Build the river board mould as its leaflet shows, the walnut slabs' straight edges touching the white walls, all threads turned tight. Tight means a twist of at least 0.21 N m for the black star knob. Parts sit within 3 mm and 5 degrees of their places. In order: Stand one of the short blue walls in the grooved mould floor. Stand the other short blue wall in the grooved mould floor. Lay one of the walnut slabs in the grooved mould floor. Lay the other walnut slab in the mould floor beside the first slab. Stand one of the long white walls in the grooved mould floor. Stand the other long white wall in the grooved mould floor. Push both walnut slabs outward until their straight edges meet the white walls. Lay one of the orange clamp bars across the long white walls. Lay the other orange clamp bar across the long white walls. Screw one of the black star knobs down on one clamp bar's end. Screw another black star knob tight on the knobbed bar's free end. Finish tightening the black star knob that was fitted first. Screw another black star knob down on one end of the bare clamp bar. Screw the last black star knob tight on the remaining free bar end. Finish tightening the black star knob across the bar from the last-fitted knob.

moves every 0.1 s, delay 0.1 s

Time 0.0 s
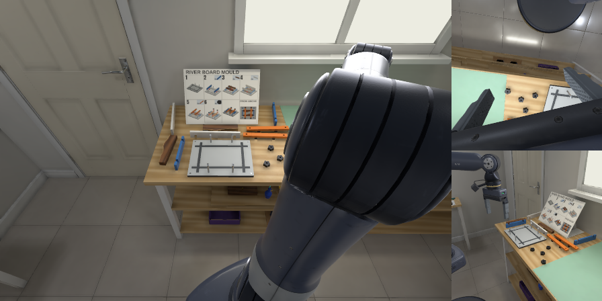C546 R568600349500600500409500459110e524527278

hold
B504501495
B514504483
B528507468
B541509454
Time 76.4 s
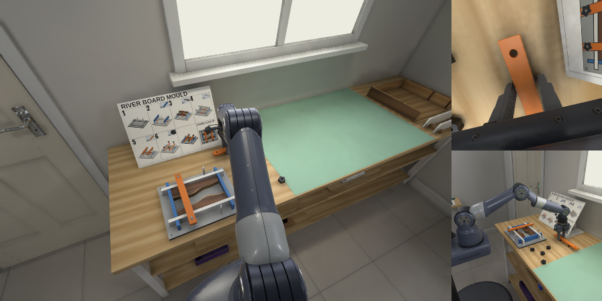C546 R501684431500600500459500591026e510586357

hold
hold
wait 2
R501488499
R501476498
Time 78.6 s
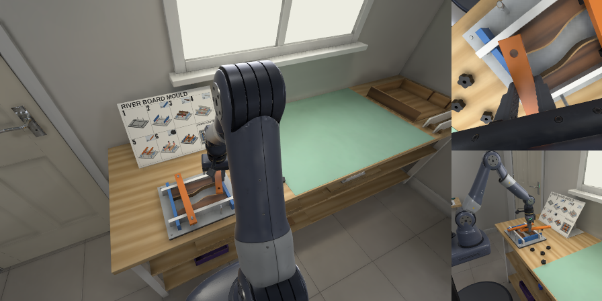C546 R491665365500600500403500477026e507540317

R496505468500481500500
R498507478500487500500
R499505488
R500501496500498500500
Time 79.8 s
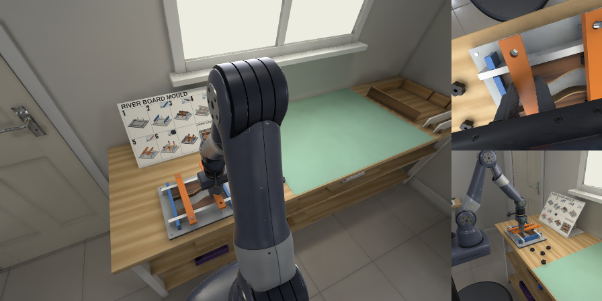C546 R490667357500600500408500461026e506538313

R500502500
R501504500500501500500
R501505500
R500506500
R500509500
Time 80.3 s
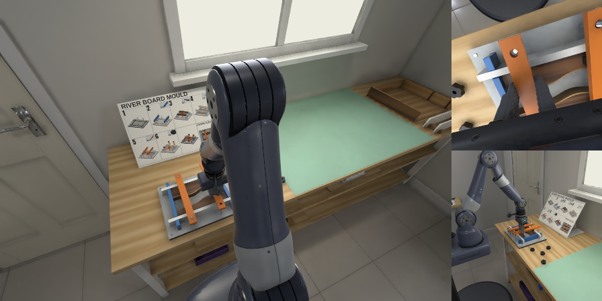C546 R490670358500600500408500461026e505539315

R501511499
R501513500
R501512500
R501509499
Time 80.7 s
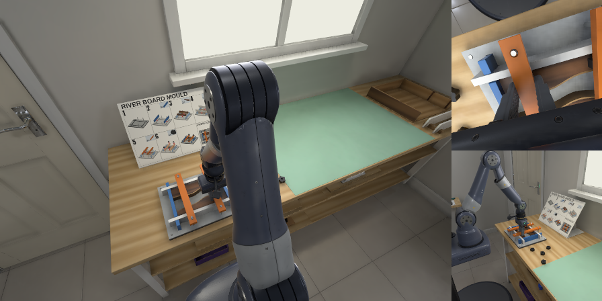C546 R490674358500600501408500461026e504542319

hold
hold
R501505499499500500510
R501505499499500500509
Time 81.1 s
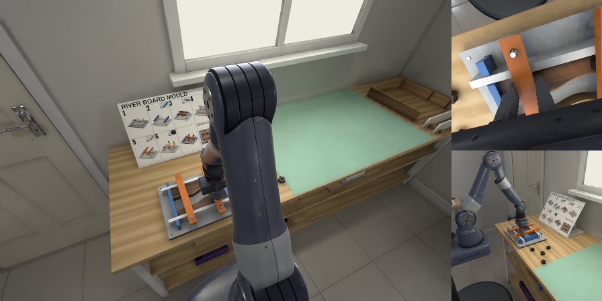C546 R490675358500600500408500462028e504542319

hold
hold
R500497500
R500489500
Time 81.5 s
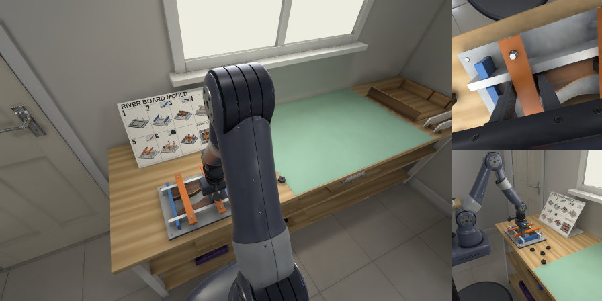C546 R490675357500600500408500462035e504543320

R502479500500497500510
R512470504500487500500
R523468509500475500500
R533475514500464500500
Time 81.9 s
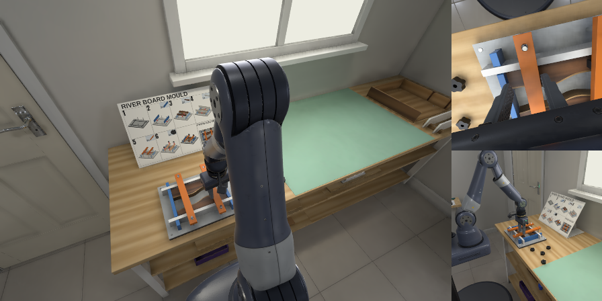C546 R497663360500600500421500439045e509537312

R539486517500458500500
R542494518500454500500
R542499518501454500500
R542506517501453500500
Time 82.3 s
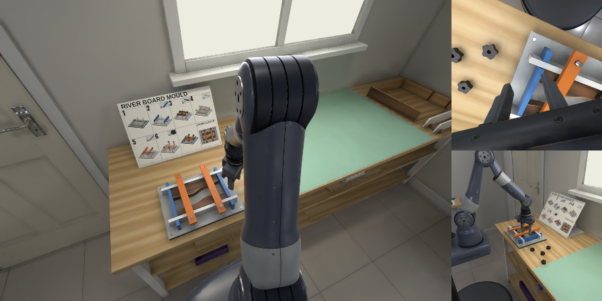C546 R515661368499600500476500403045e517537313

R541512517501455499500
R533525514500463499500
R524535510500474499500
R513534505501486500500
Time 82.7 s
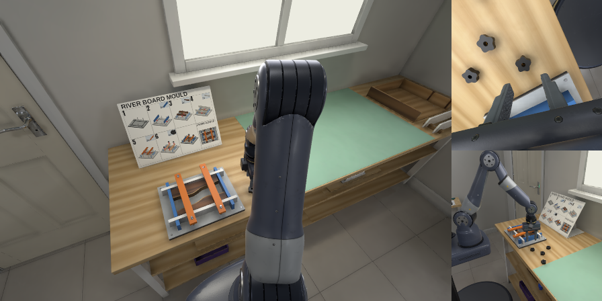C546 R528673373500600499524500403045e524543324

R504525501501495500500
R500513499
R499504499
hold
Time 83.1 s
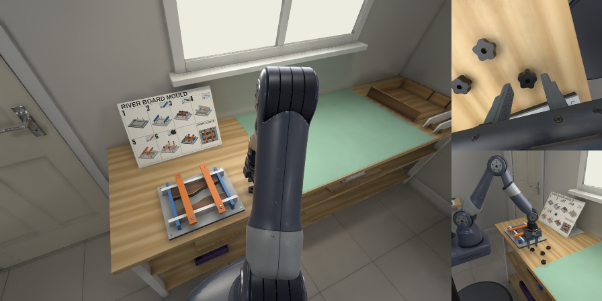C546 R528678373500600500526500404045e525547329

hold
R499508499
R499516499500499499500
R499518499
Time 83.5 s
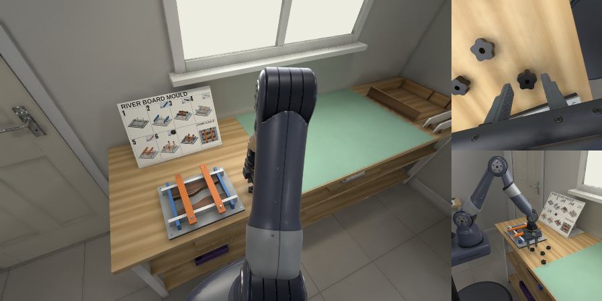C546 R527682373500600500527500404045e524549331

R500514500
R500508499
hold
hold
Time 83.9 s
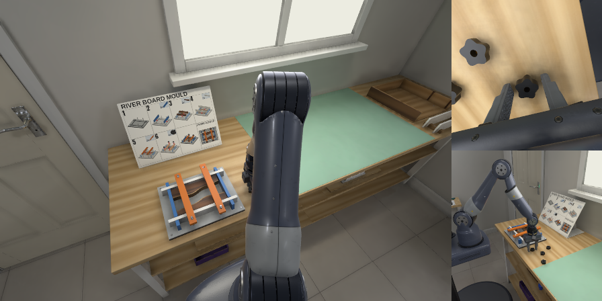C546 R527685373500600500527500404045e524552334

R500499500500500500460
R500499500500500500460
R500500499500500500460
R501500499
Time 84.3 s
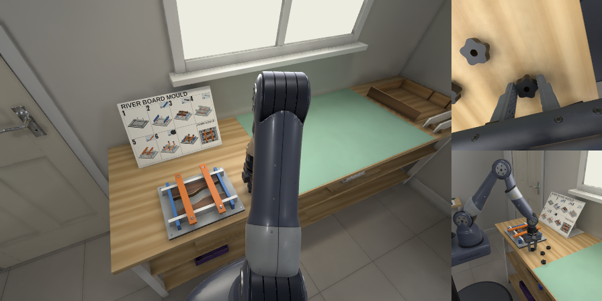C546 R527685373500600500527500404031e524552334

hold
hold
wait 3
R500490499
R500479499
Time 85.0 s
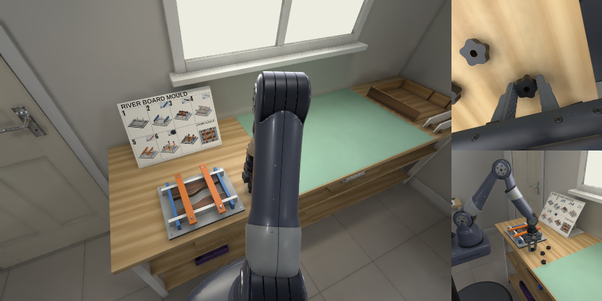C546 R527682373500600500527500404031e524551333

R499465499500499500500
R496457497500496501500
R486459488500484501500
R476470478500472500500
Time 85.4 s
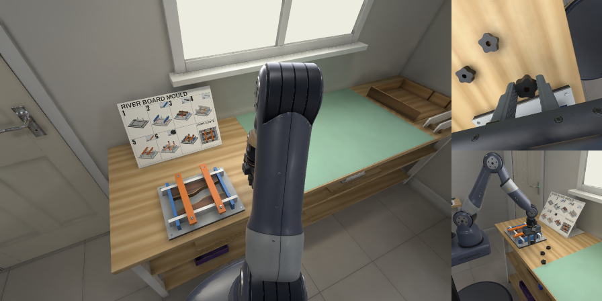C546 R523666369500600500542500409031e523541320

R468481472500463499500
R465489469500459500500
R464496469500458500500
R465500469500459500500
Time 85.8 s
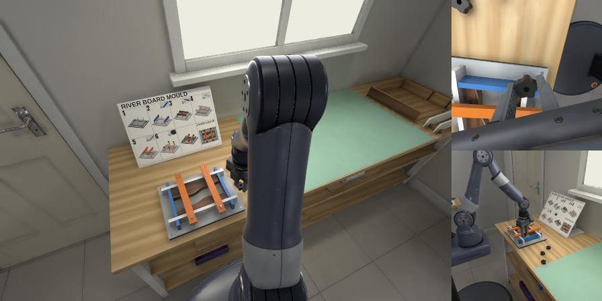C546 R510662358501600501583500444031e516535309

R467502471500461500500
R470503474500465501500
R477505480499473501500
R485507486499482500500
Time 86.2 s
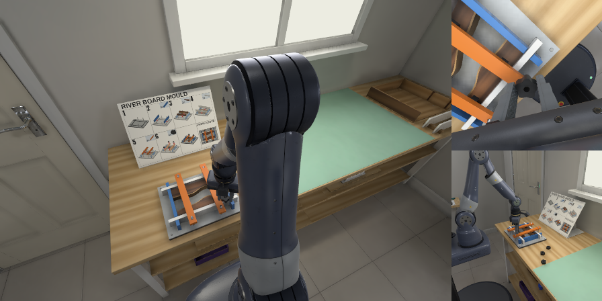C546 R496664347501600501600499495031e511533304

R493505493500491500500
R498502498
hold
hold
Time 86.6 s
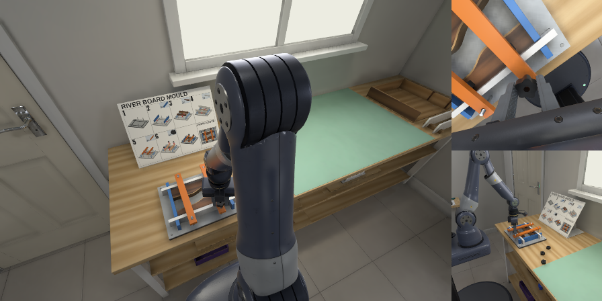C546 R495665346501600501600499500031e509534304

R501501500
R501503500
R501505499
R501506499
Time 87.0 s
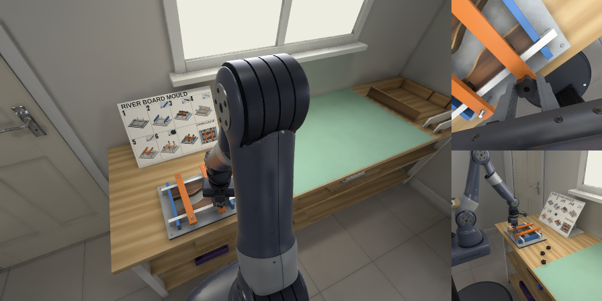C546 R495666346501600501600499500031e509534305

R501507500
R501507500500503500500
R500504500500516500500
R501501500500531500500
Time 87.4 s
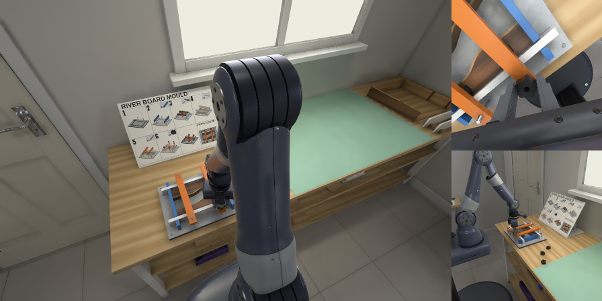C546 R495669346501600501599499484031e508535308

R501501500500543500500
R501501500500549500500
R501501500500552500500
R501501500499552500500
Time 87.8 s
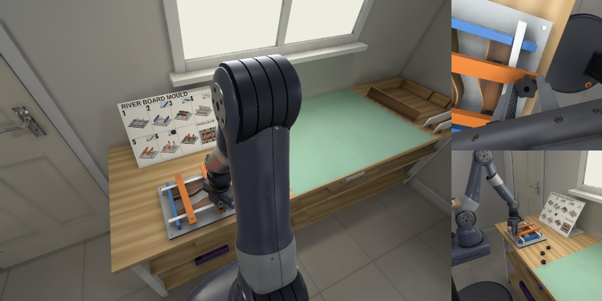C546 R495669346501600500571500430031e508535308

R501501500499553500500
R501501500500553500500
R501501500500553500500
R501501500500554500500
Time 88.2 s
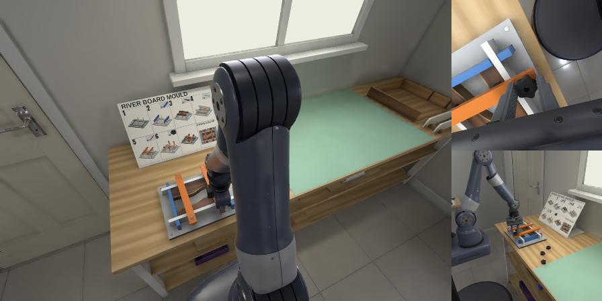C546 R495669346500600500490500400031e508536308

R501501500499553500500
R501501500499553500500
R501501500500552500500
R501501500500553500500
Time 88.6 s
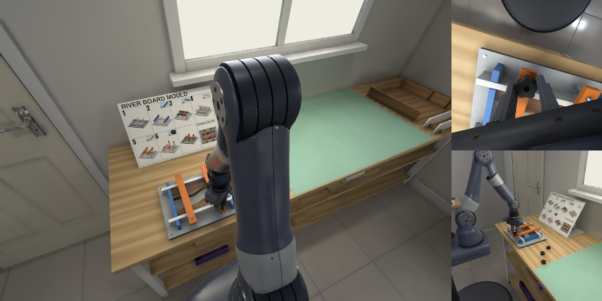C546 R495669346500600500423500436031e508536309

R501501500499552500500
R501501500500552500500
R501501500500552500500
R501501500500553500500
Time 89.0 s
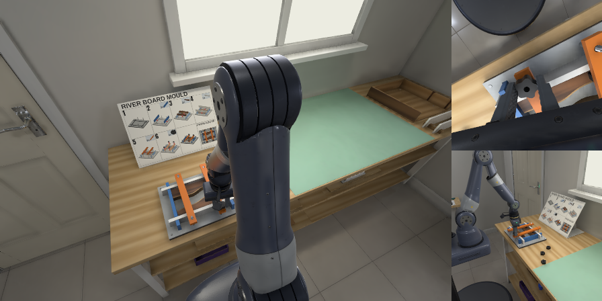C546 R495669346500600500400500500031e508536309

R501501500500552500500
R501501500500553500500
R501501500500553500500
R501501500500553500500
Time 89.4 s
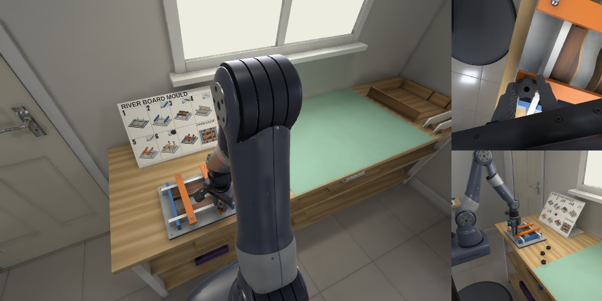C546 R495669346499600500437499577031e509536308

R501501500500552500500
R501501500500552500500
R501501500500552500500
R501501500500553500500
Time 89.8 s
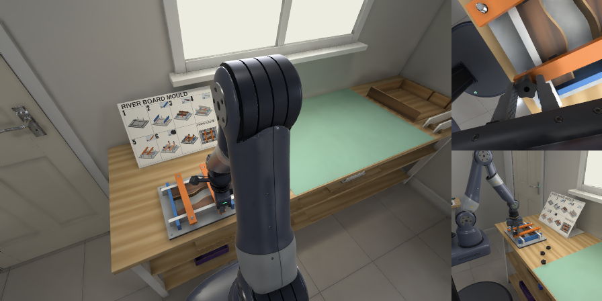C546 R495669346500600501509499600031e508535308

R501501500500553500500
R501501500500551500500
R501501500500547500500
R501501500500539500500
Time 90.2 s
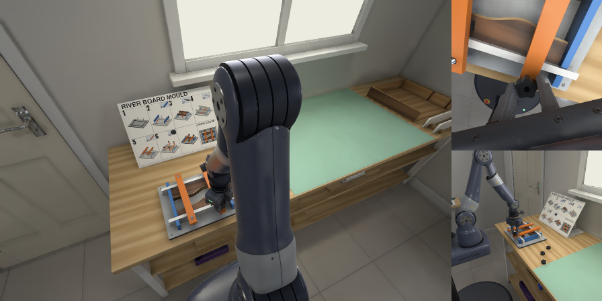C546 R495669346500600501567499575031e508536308

R501501500500524500500
hold
hold
hold
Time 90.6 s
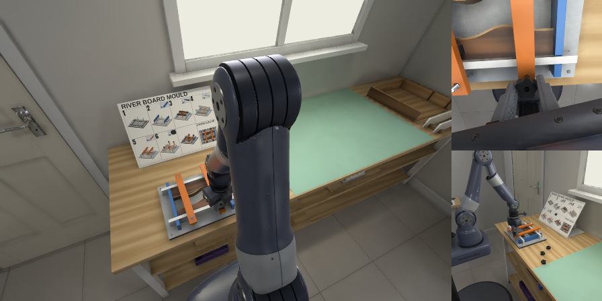C546 R495669346500600501581499559031e508536308

R501501500500500500510
R501501500500500500508
hold
hold
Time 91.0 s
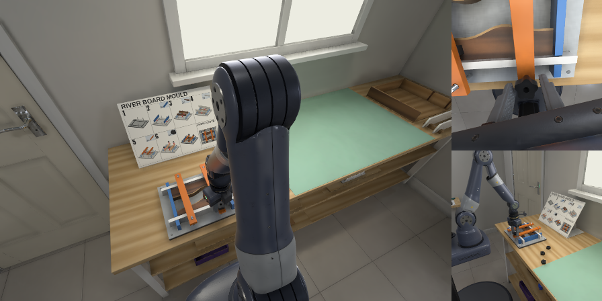C546 R495669346500600501581499559039e508536308

R500499500500491500500
R500499500500476500500
R500500500500462501500
R500500500500453501500
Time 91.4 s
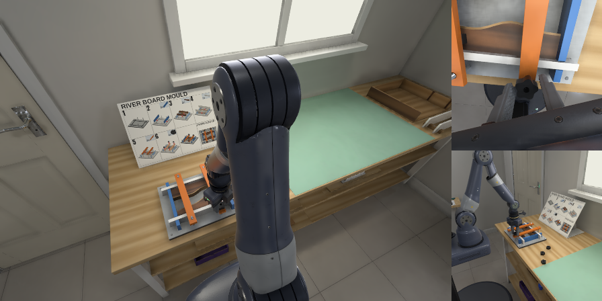C546 R495669346500600501558499582039e508536308

R501499499500447500500
R501499499500446500500
R500500500500446500500
R500500500500446500500
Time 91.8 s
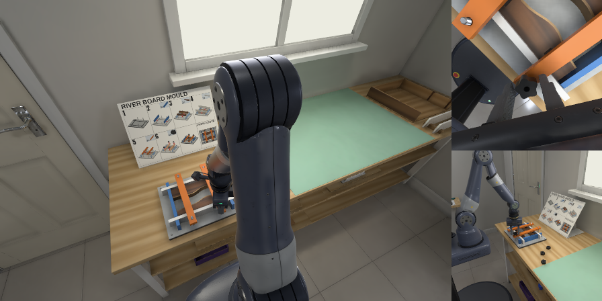C546 R495669346499600500482500598039e508536309

R500499500500446500500
R501499500500446501500
R501499500500446501500
R500500499501447500500
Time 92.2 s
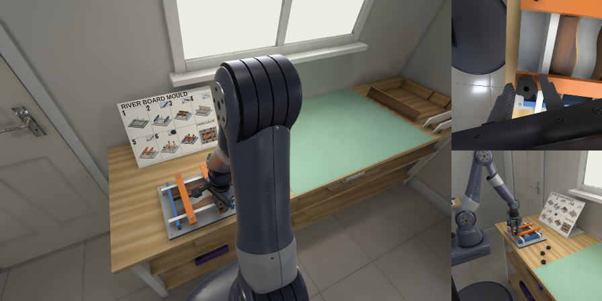C546 R495669346499600500411499546039e509536309

R500500499501446500500
R501500500500447500500
R501499500500446500500
R500500500500446500500
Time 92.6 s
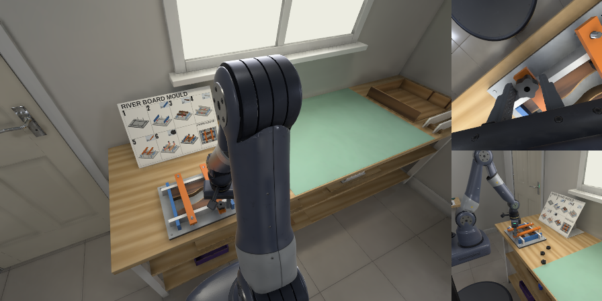C546 R495669346499600499405499468039e508536308

R500500499500446500500
R501500500500446500500
R501499500500446500500
R501500500500447500500
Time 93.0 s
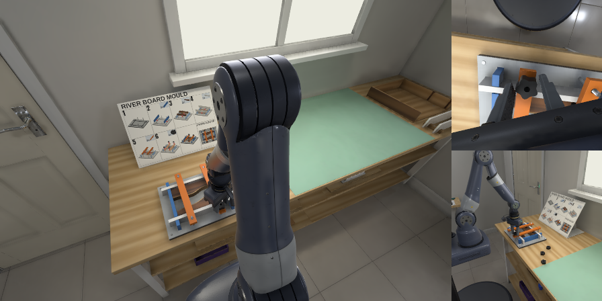C546 R495669346500600499449499414039e508536309

R500500499500446500500
R500500499500446500500
R501499500501447500500
R501499500501446501500
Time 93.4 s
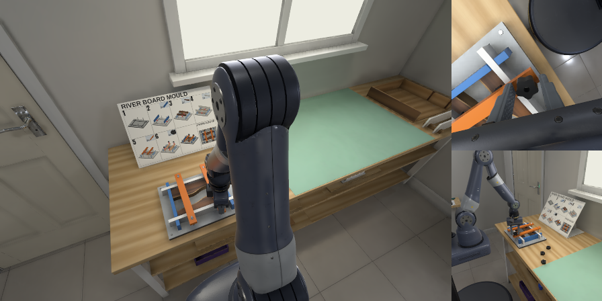C546 R495669346501600500537500407039e508536308

R501500500500449500500
R500500500500456500500
R500500500500469500500
R501500500500485500500
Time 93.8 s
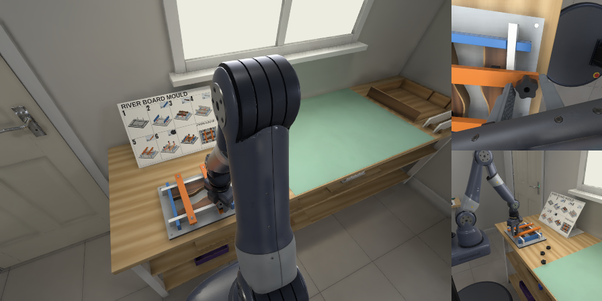C546 R495669346501600500580499441039e508536308

hold
hold
R500499499500501500461
hold
